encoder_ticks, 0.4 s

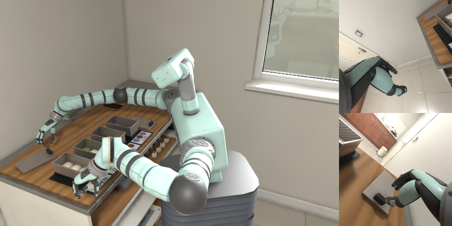R joints 83 54 -62 56 123 -53 -19, 719 -226 84, 16 15 -97, 72 65 22, 30, tips 13 18 104, 18 60 105, 4 60 105. L joints 117 99 -91 132 101 -78 85, 461 271 185, 0 0 -100, -100 0 0, 26, tips 13 -13 105, 12 -65 105, 6 -37 62. Torso joints 195. Base. Camera 288 990 849, -12 -88 -47, -99 14 -1
2988,2659,1340,2688,3452,1445,1833,30,13,18,104,18,60,105,4,60,105,3380,3171,1008,3550,3198,1161,3018,26,13,-13,105,12,-65,105,6,-37,62,195,0,0,2048

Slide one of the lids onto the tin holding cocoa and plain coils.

2955,2639,1332,2675,3449,1488,1789,30,13,18,104,18,60,105,3,60,105,3381,3171,1009,3550,3199,1160,3018,25,13,-12,105,12,-64,105,6,-37,62,195,0,0,2048
